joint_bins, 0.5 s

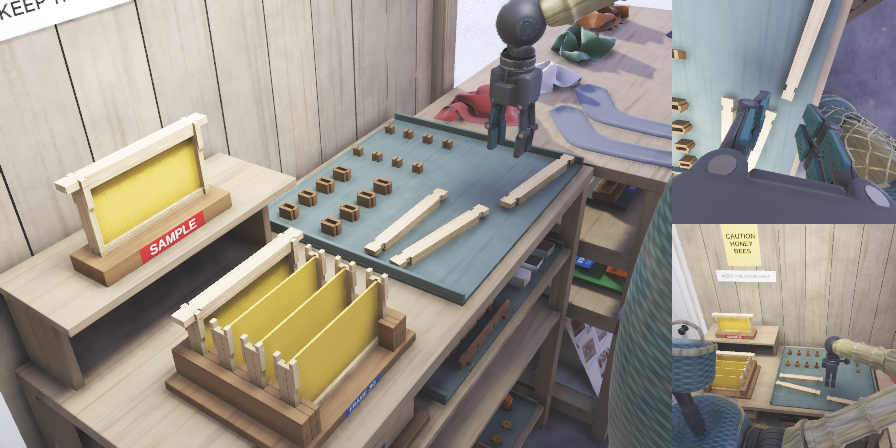R joints 168 57 7 126 -67 -66 -47, 543 -416 1020, 0 0 -100, -100 10 0, 45. Torso joints 612. Base. Camera 83 707 1614, 53 -65 -55, -80 -60 -5

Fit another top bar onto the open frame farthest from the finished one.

134 175 142 124 102 84 131 102 128 128 128 128
